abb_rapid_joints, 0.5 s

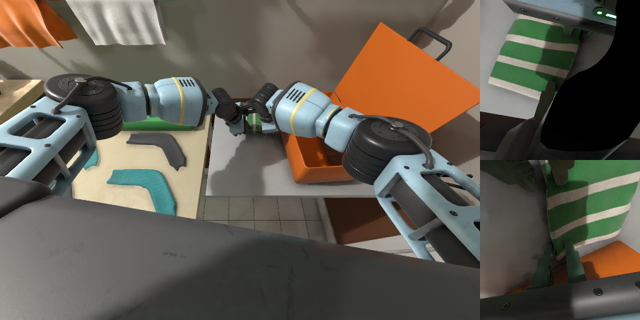R joints 104 -3 -99 46 66 -74 -43, 664 -38 804, 30 -18 -93, 95 17 27, 16. L joints 110 20 -110 70 89 -36 -31, 654 54 805, 35 -39 -85, -94 -17 -30, 16. Torso joints 414. Base. Head 9 57. Camera 179 11 1306, 53 9 -84, 16 -99 0
T_ROB_R: MoveAbsJ [104.3,-2.6,-98.8,45.8,65.9,-73.5,-43.2], vmax, fine, tool0;
T_ROB_R: g_MoveTo 16.0;
T_ROB_L: MoveAbsJ [109.6,19.8,-109.8,70.4,89.1,-36.0,-30.7], vmax, fine, tool0;
T_ROB_L: g_MoveTo 16.1;
Set_torso [413.6];
Set_base [0.0,0.0,0.0];
Set_head [9.3,57.2];

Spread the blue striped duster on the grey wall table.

T_ROB_R: MoveAbsJ [105.2,1.4,-98.9,55.4,64.8,-75.9,-38.1], vmax, fine, tool0;
T_ROB_L: MoveAbsJ [111.2,21.6,-111.1,76.4,84.7,-35.7,-24.2], vmax, fine, tool0;
Set_head [9.2,57.2];
